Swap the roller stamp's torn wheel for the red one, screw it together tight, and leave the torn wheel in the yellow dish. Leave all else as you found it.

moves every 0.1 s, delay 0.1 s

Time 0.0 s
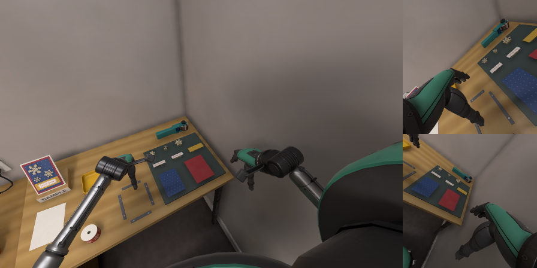C546 R536635330500600499463501593096t515488623i521606624m504606625r487607622l472604602e591596237 L433652341500600501537501407096t515512623i521394624m504394625r487393622l472396602e422601234

hold
B502502501
B508506504
B517512509
B526518513
B533524516
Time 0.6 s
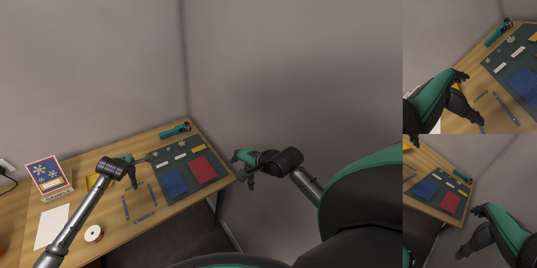C546 R536635330500600500463500593096t515488623i521606624m504606625r487607622l472604602e590596238 L432651341499600501537501407096t515512623i521394624m504394625r487393622l472396602e420601236

B538528519
B542530521
B543531522
B542531521
B539529520
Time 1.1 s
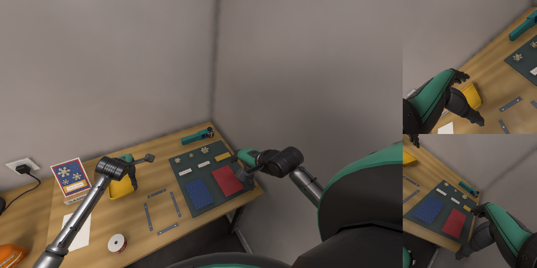C546 R536635330500600499463501593096t515488623i521606624m504606625r487607622l472604602e591596237 L433652341500600500537500407096t515512623i521394624m504394625r487393622l472396602e422601234

B536525518
B530521515
B522516511
B514510507
hold
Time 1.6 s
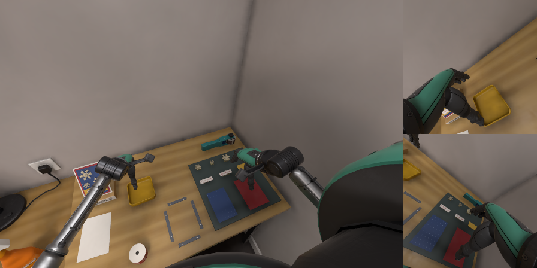C546 R537635329501600499463501593096t515488623i521606624m504606625r487607622l472604602e593596236 L433652341500600500537500407096t515512623i521394624m504394625r487393622l472396602e423601233

hold
hold
hold
hold
L498501501
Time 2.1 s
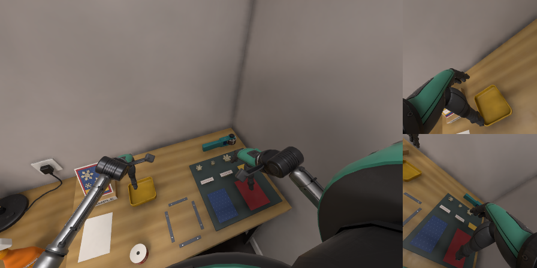C546 R536635330500600499463501593096t515488623i521606624m504606625r487607622l472604602e591596237 L433652341500600501537501407096t515512623i521394624m504394625r487393622l472396602e422601235

hold
hold
hold
hold
Lr500504501
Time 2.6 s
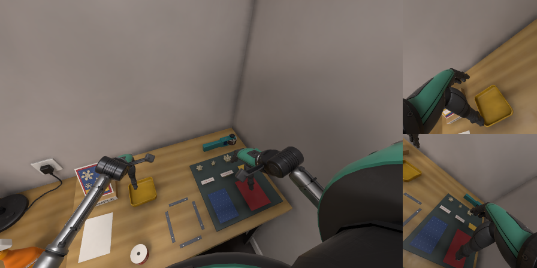C546 R536635330500600499463501593096t515488623i521606624m504606625r487607622l472604602e591596237 L433652341500600501537501407096t515512623i521394624m504394625r487393622l472396602e422601234

Li501500500m501500500r500524499l501512505
Li502500500m502500500r501558481l505543504
Lr502560455l507563481
Li502500500r502540450l505551457
Ll503524457
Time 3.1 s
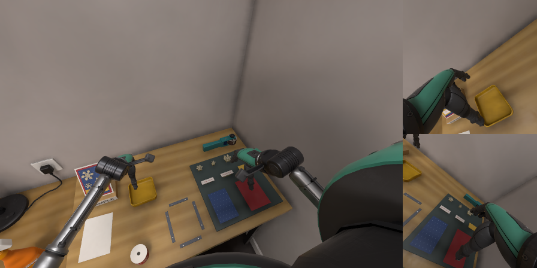C546 R536635330500600499463501593096t515488623i521606624m504606625r487607622l472604602e591596237 L433652341500600501537501407096t515512623i523395624m506394625r489459582l478459587e422601234

Lr501501488
Lr501500497l501499491
Lr501500498
Rr500497501 Lr500500498l500499497
Ri501500500m501500500r500476499l501488505 Lr500500498
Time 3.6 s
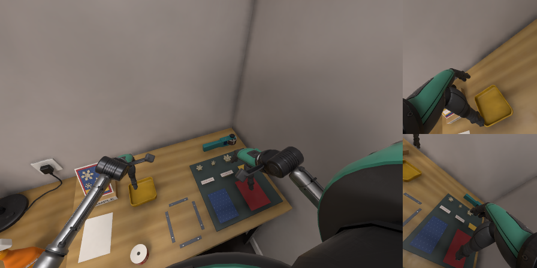C546 R536635330500600499463501593096t515488623i521606624m504606625r487606622l472604602e591596237 L433652341500600501537501407096t515512623i524395624m506394625r490461569l479461561e422601234

Ri502500500m502500500r501442481l505457504 Lr500500498
Rr502439455l507437481
Ri502500500r502460450l505449457
Rl503476457 Lr500499499
Rr501499488
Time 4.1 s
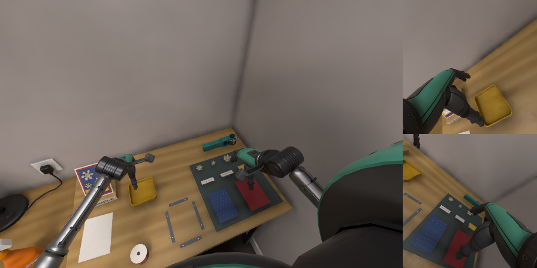C546 R536635330500600499463501593096t515488623i524605624m506606625r489539573l478538570e591596237 L433652341500600501537501407096t515512623i524395624m506394625r490460567l479461560e422601234

Rr501500497l501501491
R500501502t500503501i500493501m500496500r501501495l500501495 L499498499
R499503510501500500500t500509501i500488501m500491500l500501497 L495493498
R497507521502500501500t500511501i500486501m500488500r500501497 L490486496
R494512536503500501500t500511500i500488500m500488500 L483476494
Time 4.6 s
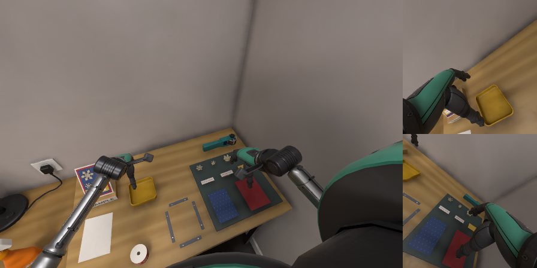C546 R536636334500600500463500593085t515496624i524594626m506598625r490540566l479539560e590597240 L431649340500600501537501407096t515512623i524395624m506394625r490460566l479461560e420601234

R493517546504500502500t500511500i500489500m500488500 L478469492
R493518552504501502500t500513500i500489500m500488500 L475465491
R493519553504501502500t500514500i500489500m501488500 L477467491
R492518554505501502500t500512500i500490500m501488500 L482474493
R492519553506500502500t500510500i500495500m500490500 L489484495
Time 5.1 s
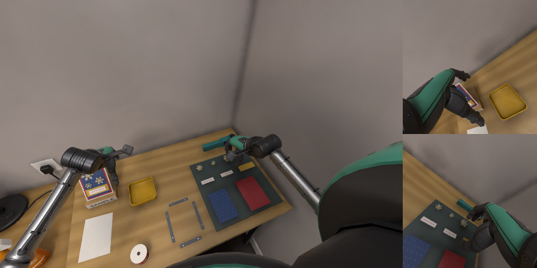C546 R532646359497600506464493593049t515514624i524577626m507580625r490540566l479539560e583602259 L420634336500600501537501407096t515512623i524395624m506394625r490460566l479461560e413598229

R492519553505500502500t500503500i500496500m500495500 L495492498
R492519553505500501500t500502500m500497500
R492519554505501501500
R492519553505501502500t500510499i499494499m500494499r500500498l500500499
R492519552505501502500t500502500i500500499m500499500r499500500l501500500
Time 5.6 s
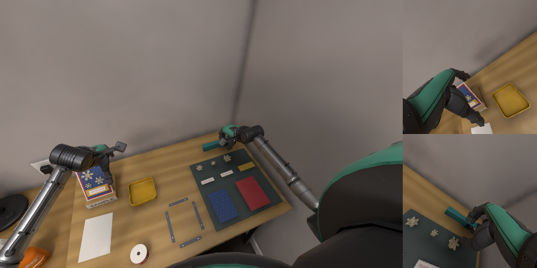C546 R529656386494599514465485592037t515520624i524572625m507572625r490540566l479539560e571601280 L419632335500600501537501407096t515512623i524395624m506394625r490460566l479461560e411597229

R493517548505500502500i500501500
R494513537504500501500r500500501
R496509525503501501500
R498505512m500501500
R499501503
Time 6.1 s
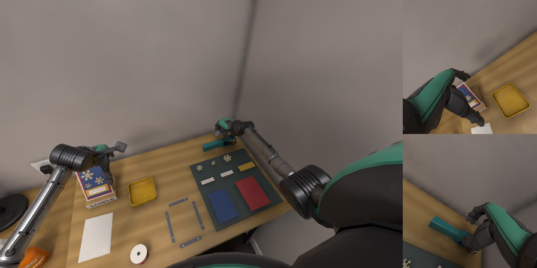C546 R526662403493598519466480592037t515520624i524573625m507573625r490540566l479539560e561595295 L419632335500600501537501407096t515512623i524395624m506394625r490460566l479461560e412597229

R500499499501500500500
hold
R500500500
hold
hold
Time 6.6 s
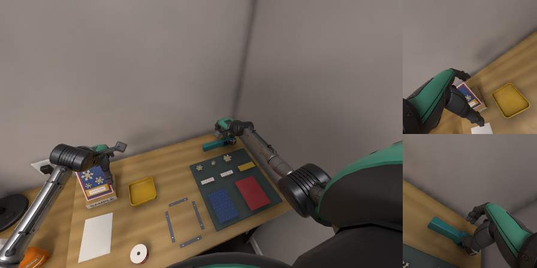C546 R526662403493598519466479592037t515520624i524573625m507573625r490540566l479539560e561595295 L419632335500600501537501407096t515512623i524395624m506394625r490460566l479461560e412597229

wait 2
R500499500
Re501505499 L500499500e497502501
R500499500 Le497505501
Re503512497 Le497508502
Re504513497 L500498500e498510503
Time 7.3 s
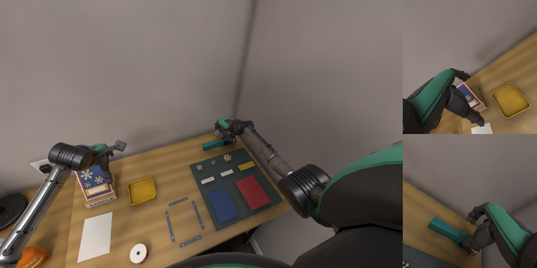C546 R526660403493598519466479592037t515520624i524573625m507573625r490540566l479539560e561595294 L419630335500600501537501407096t515512623i524395624m506394625r490460566l479461560e411597230

Re505515497 Le498512503
R501498500e506518497 Le497514504
Re506520497 Le497515505
Re506521498 Le496516506
Re506522499 L500498500e496518507
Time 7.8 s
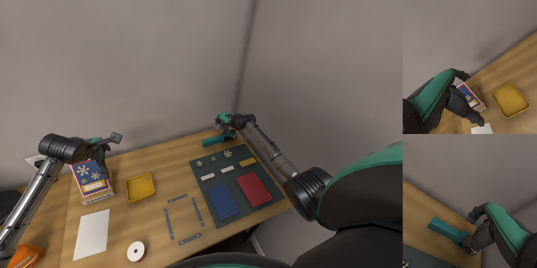C546 R527651403492598519466479592037t515520624i524573625m507573625r490540566l479539560e564596292 L419621335500600501537501407096t515512623i524395624m506394625r490460566l479461560e410595231

Re507523499 Le496519508
R500498500e506524500 Le496519509
Re506523500 Le496519509
Re506522501 Le497519510
Re506522502 Le497519510
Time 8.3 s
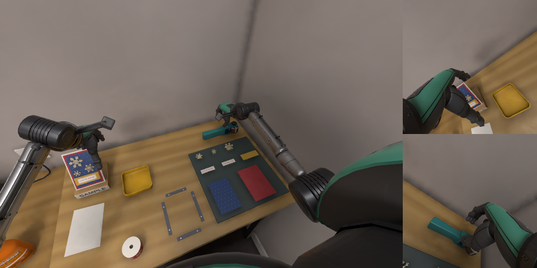C547 R527639401493598520466479592037t515520624i524573625m507573625r490540566l479539560e568596290 L420609333500600501537501407096t515512623i524395624m506394625r490460566l479461560e408593233

Re505522502 Le496518511
Re504522503 Le496518511
Re504521503 Le497518512
Re504521504 Le497518512
R500500500e504521504 Le497517513
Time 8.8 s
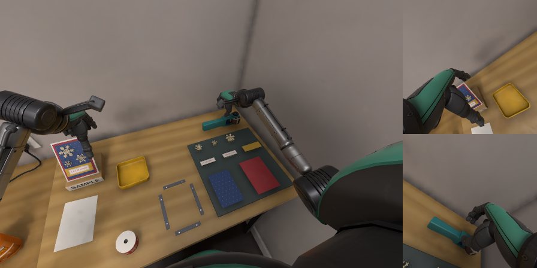C549 R528626398493598519466479592037t515520624i524573625m507573625r490540566l479539560e571594289 L421596330500600501537501407096t515512623i524395624m506394625r490460566l479461560e408590236

Re503519504 Le497516512
Re503516504 L500500501e498513510
Re502512503 L500500501e498510508
R500500499e502510503 Le498509507
R500501499e502509502 L500501499
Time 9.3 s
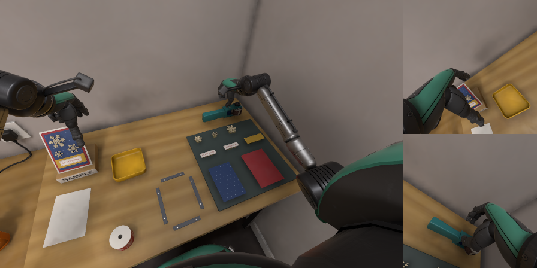C550 R530617396493598519466479592037t515520624i524573625m507573625r490540566l479539560e574593288 L422587328500600501537501407096t515512623i524395624m506394625r490460566l479461560e408587239

Re501507502
R500501500
hold
hold
hold
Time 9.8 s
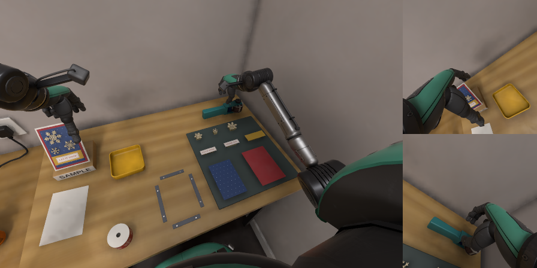C550 R530615395492598519466479592037t515520624i524573625m507573625r490540566l479539560e574593288 L422585327500600501537501407096t515512623i524395624m506394625r490460566l479461560e408587239

hold
hold
R500507501
R499514503500499500500
R498524505
R497529507
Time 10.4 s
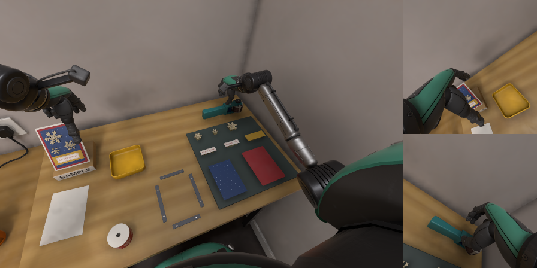C550 R530619396492598519465479591037t515520624i524573625m507573625r490540566l479539560e573593288 L422585327500600501537501407096t515512623i524395624m506394625r490460566l479461560e408587239

R498529505
R500524503501500499500
R500521500
R500519499
R500515499
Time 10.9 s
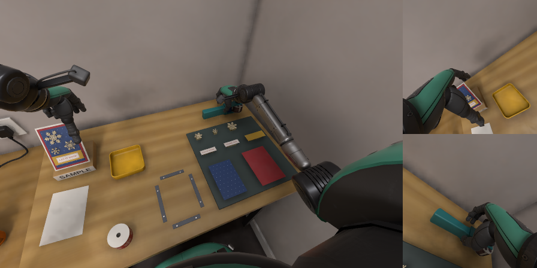C550 R529632397493598520465479591037t515520624i524573625m507573625r490540566l479539560e571594287 L422585327500600501537501407096t515512623i524395624m506394625r490460566l479461560e407587239

R500509500
R500505500
hold
L500500500
hold
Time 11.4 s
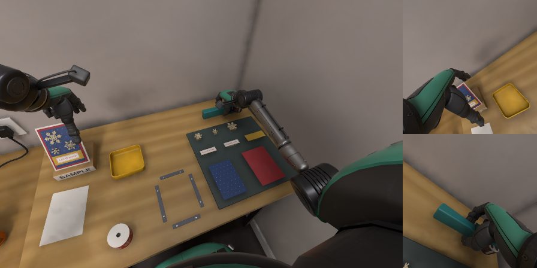C550 R529635397493598520465479591037t515520624i524573625m507573625r490540566l479539560e571595287 L422585327500600501537501407096t515512623i524395624m506394625r490460566l479461560e408587239

hold
Rt500505500i500495500m500495500
hold
Rt500505500i500495500m500495500
Rt500504500i500494500m500495500
Rt500504500i500494500m500499500
Rt500504499i500498499m500498499
